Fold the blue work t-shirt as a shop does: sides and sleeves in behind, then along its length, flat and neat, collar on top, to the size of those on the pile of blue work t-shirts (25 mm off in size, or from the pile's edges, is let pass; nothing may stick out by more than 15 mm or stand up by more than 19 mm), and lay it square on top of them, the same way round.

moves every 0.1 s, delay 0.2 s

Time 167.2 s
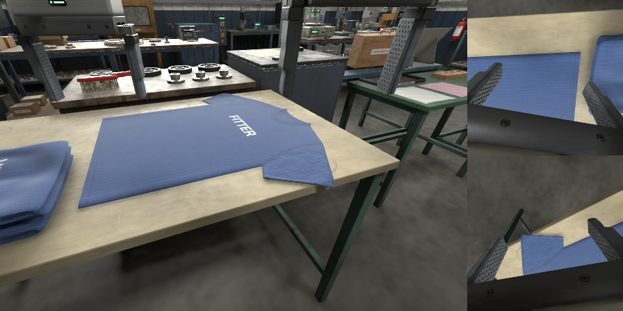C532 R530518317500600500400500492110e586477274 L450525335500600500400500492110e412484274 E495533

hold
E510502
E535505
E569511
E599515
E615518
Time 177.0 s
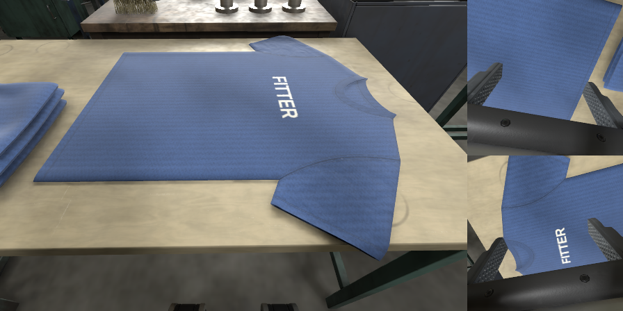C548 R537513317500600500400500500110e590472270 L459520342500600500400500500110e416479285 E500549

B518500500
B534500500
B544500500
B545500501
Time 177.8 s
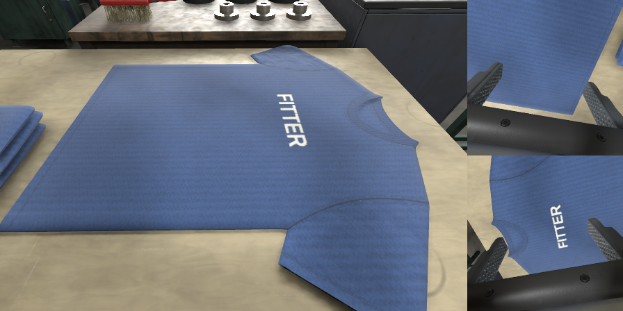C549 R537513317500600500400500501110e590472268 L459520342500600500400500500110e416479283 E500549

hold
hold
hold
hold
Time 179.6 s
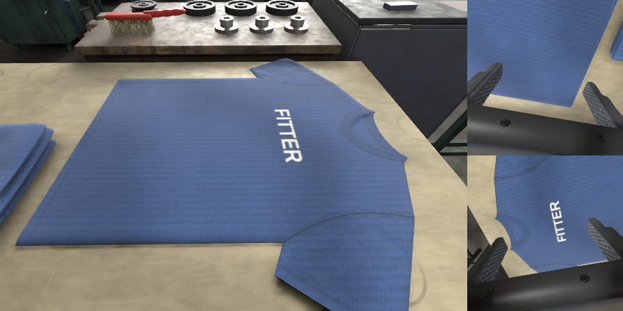C548 R537513317500600500400500501110e590472270 L459520342500600500400500500110e416479285 E500549

R508509516500509500496 L492508507500491500497
R509510517500510500500 L491509507500490500500
R510511518500511500496 L490510508500489500496
R511513520500512500500 L490511509500488500500
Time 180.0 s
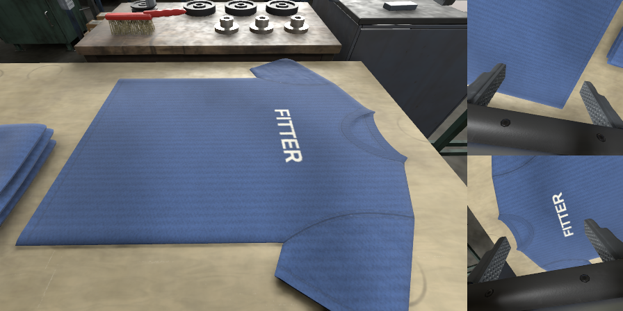C548 R541517323500600500401500514101e590474272 L456523344500600500401500487102e415480286 E500549

R511513521500513500496 L489512510500488500495
R511514522500513500500e496503507 L488513510500487500500
R512515523501514500495e497504508 L487514510500486500495
R513517523501515500500e501512513 L487514511500485500500
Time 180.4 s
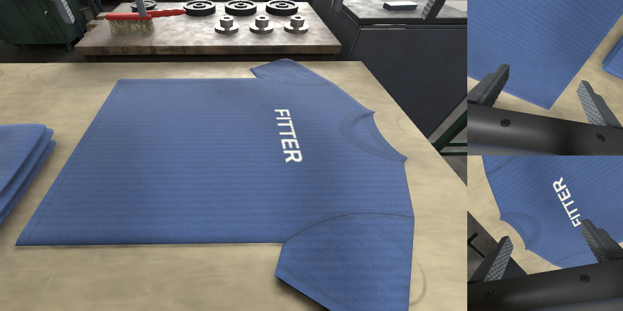C548 R545522332500600499405500532093e590476276 L451528349500600500405500469093e414482287 E500549

R514518523500516500495e502515515 L487516512500484500495
R513519523500516500500 L488517512500484500500
R512519523500516499494 L487517511501484500494e494512507
R513520523500517499500e499515515 L486517512501483501500e493516508
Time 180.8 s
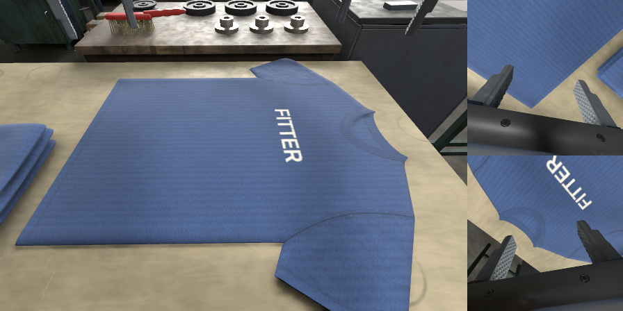C548 R551530343500600500416500554083e589481281 L445535354500600500415500448083e413485289 E500549

R513521523501517500495e503520516 L486519512500483500495e495516508
R514522522501517500500e501518514 L487519512500483500500e497514507
R512521521500517500494e496513512 L486519512500483500495
R512521520500517500500e495513512 L486519512500483500500
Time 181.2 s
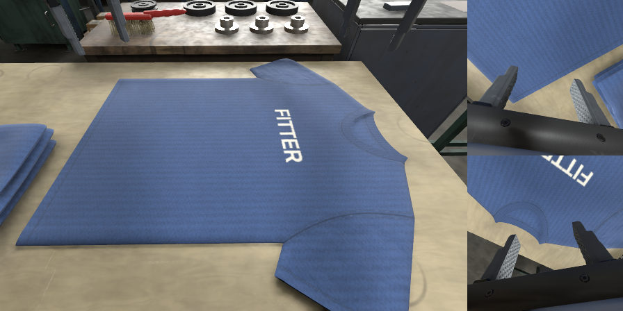C548 R557539353500600500432500573072e589487287 L439543359500600500431500427072e411491292 E500549

R512522520500517500495e498518513 L487520512500483500494e499517508
R512523519500517500500e497519512 L488520512500483500500
R511522518501517500497 L487520512500484500500
R510521516501514500500 L488519511501486500500
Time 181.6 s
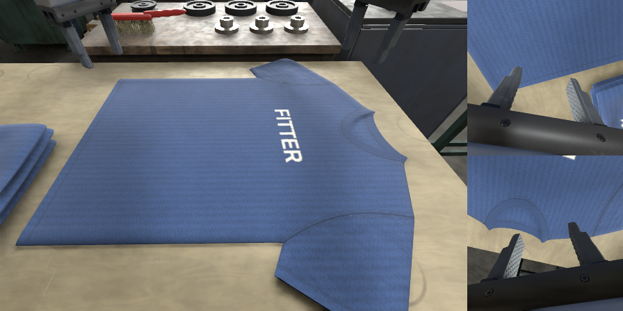C548 R563549362500600499454501589061e587495293 L433552364500600500453500412061e410497295 E500549

R510521515500512500500 L489519510501488500495
R510521514500511500500 L489519510500489500500
R509521513500510499496 L489519510500490501500
R508520512500509499500 L490518509500491501500
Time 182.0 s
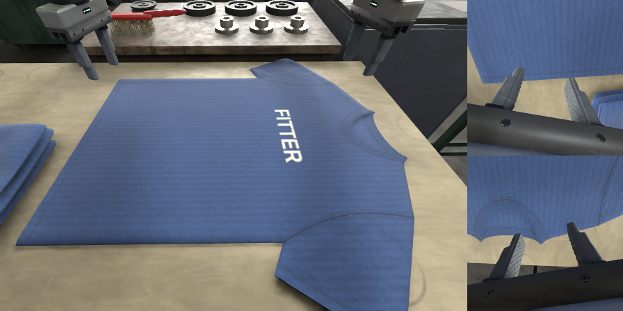C548 R567559369500600500474500597058e585501298 L428561369500600500472500404056e411503298 E500549

R507520511501508500500 L491517508500492500497
R506519510501508500500 L492516508500492500500
R506517509500507500497 L493515507500493500500
R505515507500507500500 L493514507500493500500
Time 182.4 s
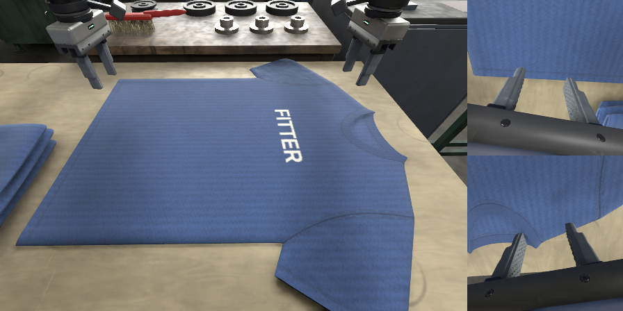C548 R571568374500600500487500599054e582508302 L424569373500600500486500401053e413508301 E500549

R505514506500506500500 L493512506501494500497
R505513506500505500500 L495511505501495500500
R503511505500504500500 L496510504500495500500
R501506503500503500500 L498506503
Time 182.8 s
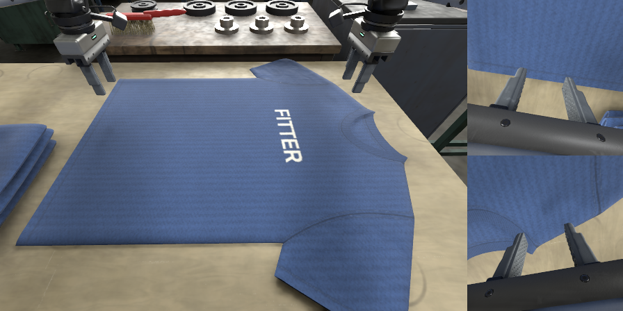C548 R573574377500600500497500600051e578514305 L421574376500600500496500400050e415513304 E500549

hold
R500500499
hold
hold
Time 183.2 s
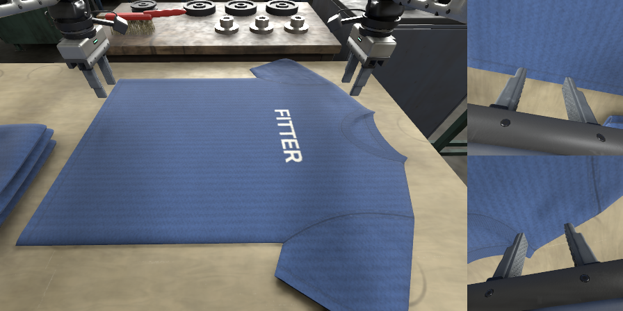C548 R574577378500600500501500600051e576517306 L420577377500600500499500400050e417516305 E500549

R501503502 L499503501
R502506504 L499506503
R502509505 L499509505
R502509505 L499509505
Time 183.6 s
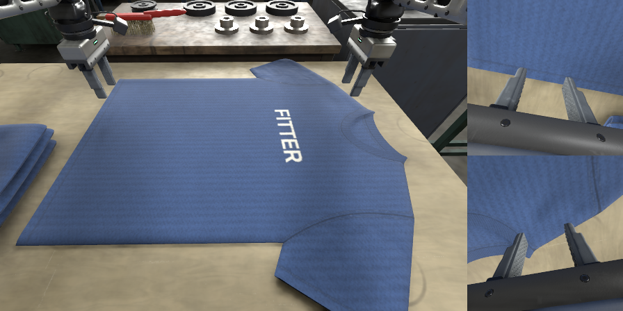C548 R574577378500600500501500600051e576518306 L419578377500600500499500400050e417516305 E500549

R501510504 L499510504
R501510502 L499511503
R501510501 L500510501
R501510501 L500509500
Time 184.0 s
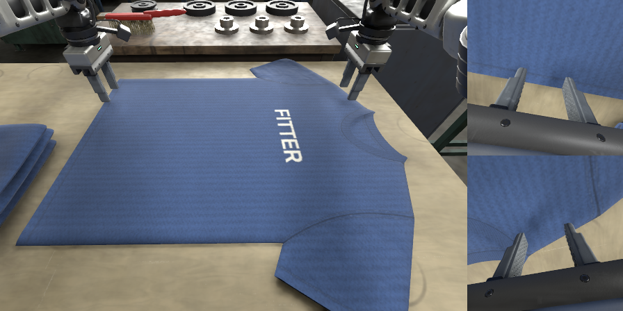C548 R575582380500600500501500600051e571523308 L419582379500600500499500400050e421521307 E500549

R500508501 L500508500
R500507500 L500507500
R500506500 L500506500
R500504500500500500497 L500504500
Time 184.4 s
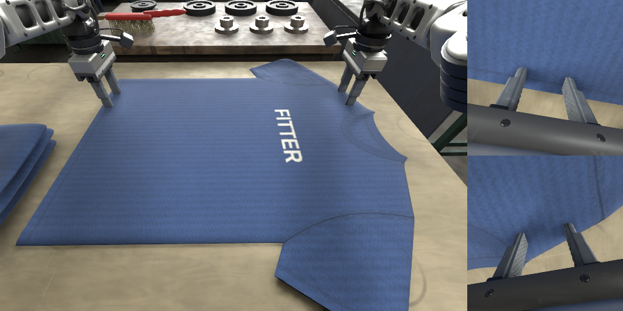C548 R575586380500600500501500600051e569527309 L419586379500600500499500400050e422523307 E500549

R500503500 L500504500
R500503500500500500500
hold
hold
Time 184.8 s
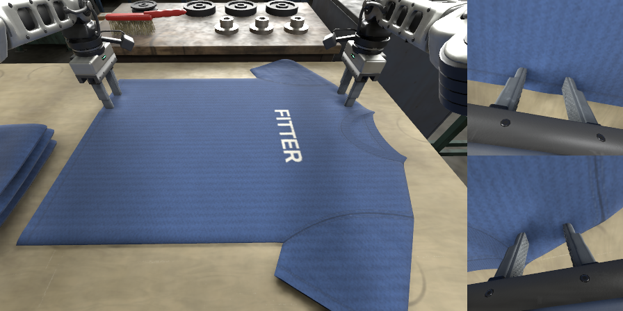C548 R575586381500600500501500600048e569528309 L419586379500600500499500400050e422524308 E500549

hold
hold
R500503500500500500493 L500503500500500500492
R500502500500500500490 L500502500500500500490
R501502501500500500493 L500502500499500500492
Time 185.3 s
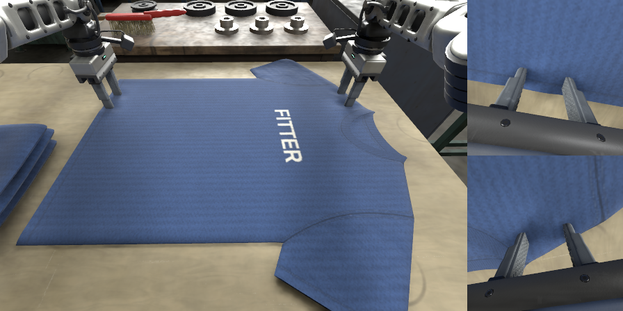C548 R575586381500600500501500600048e570527309 L419586379500600500499500400048e422524308 E500549

hold
R500502500 L500503500500500500500
hold
R500502500500500500493 L500502500500500500493
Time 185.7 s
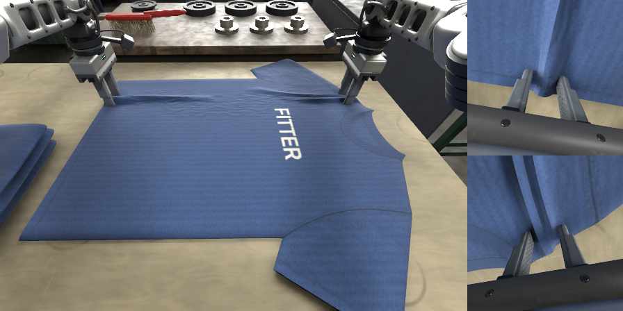C548 R575586381500600500501500600035e570527309 L419586379500600500499500400034e422524308 E500549

hold
hold
hold
R500502501500500500492 L500503500500500500493
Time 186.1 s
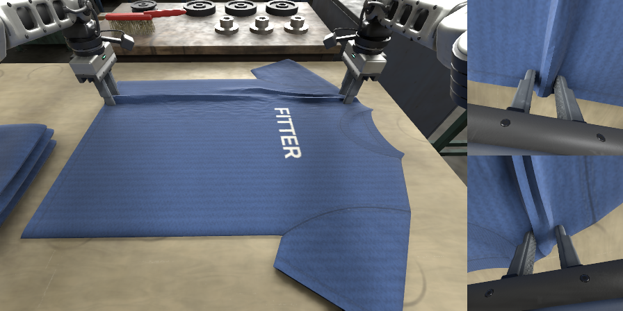C548 R575586380500600500501500600028e571526309 L419586379500600500499500400027e421524307 E500549

hold
R500502500
hold
R500502500499500500493 L500502500499500500493
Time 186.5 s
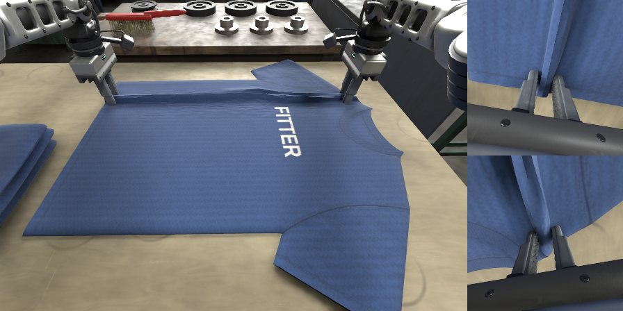C548 R575586381500600500501500600020e570527309 L419586379500600501499501400021e421524307 E500549

hold
hold
hold
R500502500500500500495 L500503500500500500494
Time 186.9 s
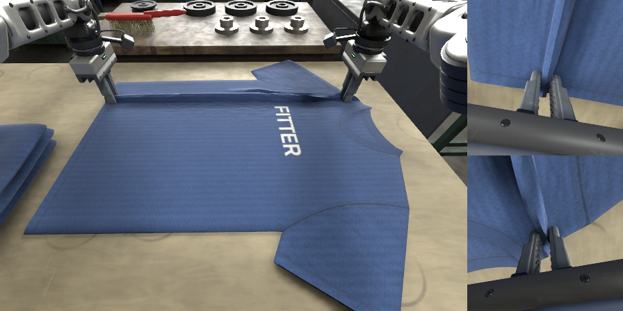C548 R575586380500600500501500600013e569527309 L419586379500600500499500400014e422524308 E500549

hold
hold
hold
R500502500500500499495
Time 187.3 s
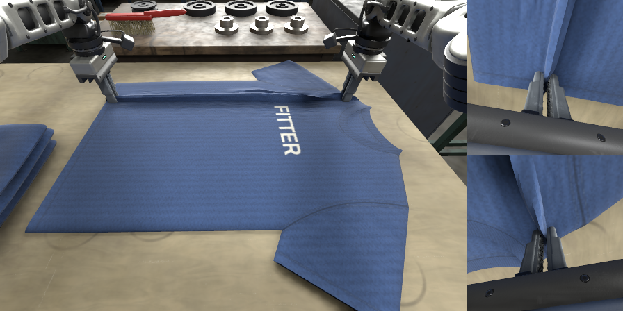C548 R575586381500600500501500600007e569527309 L419586379500600500499500400007e422524308 E500549

hold
hold
hold
hold
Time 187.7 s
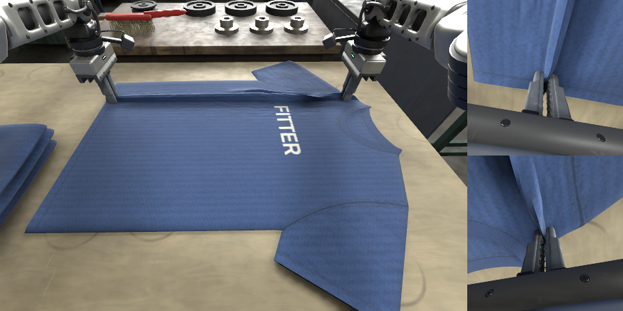C548 R575586380500600500501500600004e570526309 L419586379500600500499500400007e422524308 E500549

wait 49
R501499500501500500500 L499499500500500500500
R501494500 L499495500501500500500
R501489499502500500500 L499490498503500500495
R500486497503500500500 L499485498503500500500
R501482496504500500500 L500482497503500500500
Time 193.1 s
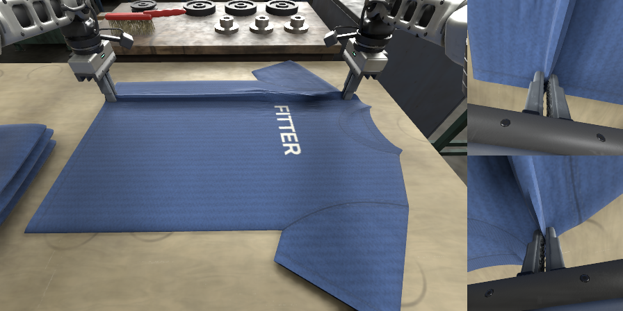C548 R575585380500600501501499600004e573524308 L419585379500600501499501400006e420523307 E500549

R501480496504500500500 L500480496504500500500
R500476495507500500500 L498476495507500500500
R501473494510500500500e532478479 L498473494510500500500
R501470492511500501500 L500471491511500500500e469481475
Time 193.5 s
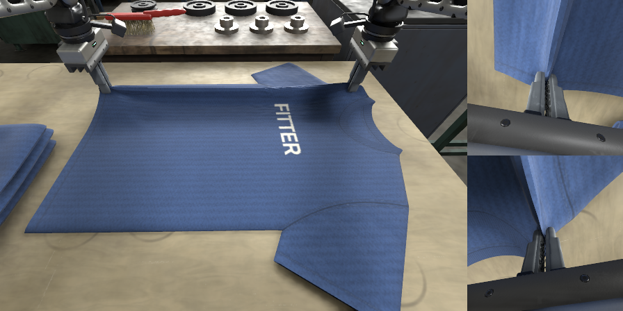C548 R575577379501600508501492600004e582515304 L419576378500600508499508400004e413515303 E500549

R500469490512500501500 L500470490512500500500e469485473
R500469488512500500500 L499469489512500500500e473485473
R501469488511500500500 L499469488511500500500e478486474
R501471489509499500500 L500470488509500500500e483488477
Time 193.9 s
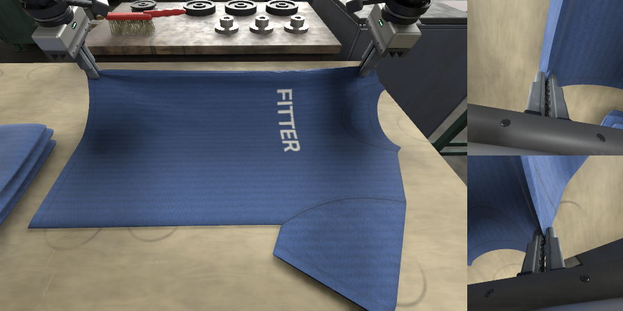C548 R575563375500597525501475597004e595505294 L419563374500597525499525403004e400506292 E500549

R500473489508500500500 L499473489508500500500e485491479
R500476491507500500500 L499476490507500500500e488493482
R500480492506500499500 L500480492506500500500
R501489496 L500489496
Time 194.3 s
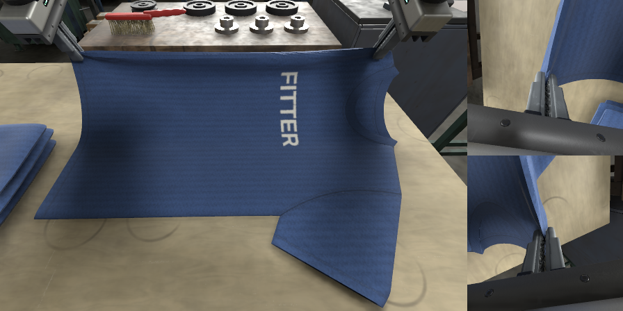C548 R575551370500592539501461592004e603498283 L418551369500592539499539408004e391501282 E500549

R501497499501500500500
hold
L500501500
hold
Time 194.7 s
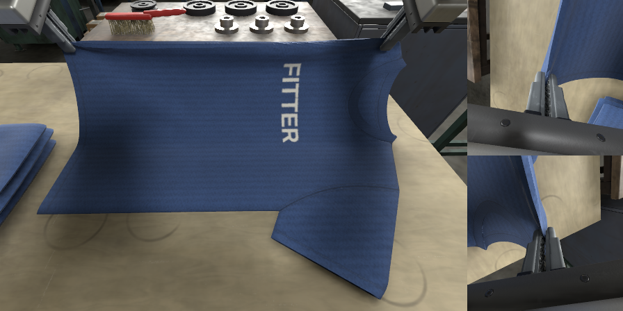C548 R576546368500591542501458591004e606497279 L418546367500591542499542409004e389499278 E500549

hold
hold
L499500499
hold
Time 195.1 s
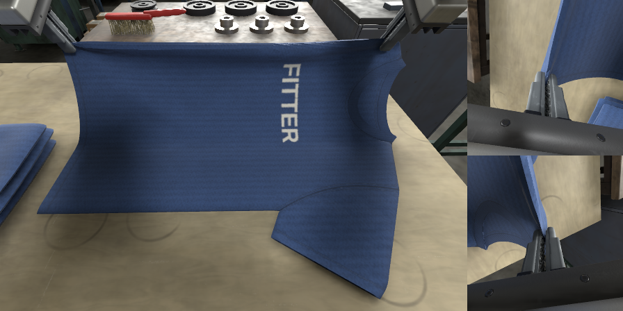C548 R576546368500591542501458591004e606497279 L418547367500591542499542409004e389499278 E500549

hold
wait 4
R500493500502500500500 L500493501502500500500
R500486500504500500500 L500486501505500500500
R500480501506500500500 L500481500506500500500
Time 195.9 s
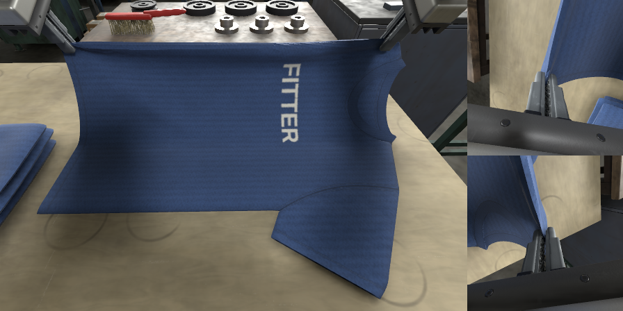C548 R576546368500591542501458591004e606497279 L418547367500591542499542409004e389499278 E500549

R500479501507500500500 L499479501507500500500
R501476502507500500500 L499476502507500500500
R501474503508500500500 L500474503508500500500
R501471504509500499500 L500472504509500500500
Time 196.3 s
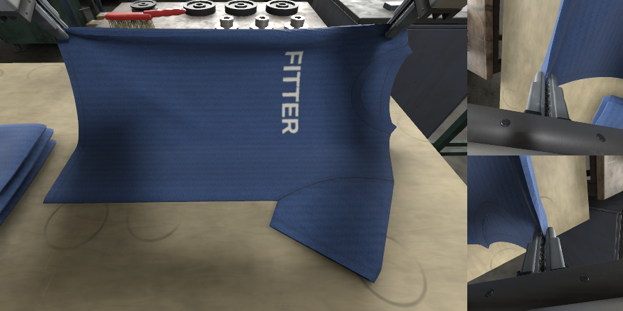C548 R575539368500587549501451587004e607495277 L418539367500587549499549413004e387498275 E500549

R500470505509500499500 L500469505509500500500e500492493
R500467506510500500500 L499467507510500500500
R500466507511500500500 L500466508511500500500
R500464508511500500500 L500464509511499500500
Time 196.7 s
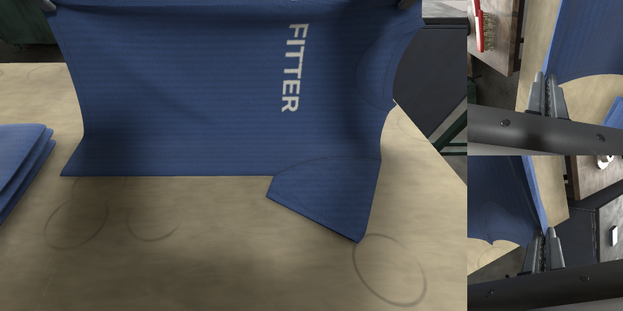C548 R576527370501580560500440580004e608493274 L418527369501580560499560420004e387496272 E500549

R500463509511500500500e497491495 L500463510511499500500
R501462510512500500500 L500462510512500500500
R500462511512500500500 L499462510512500500500
R500461511512501500500 L499462512512500500500
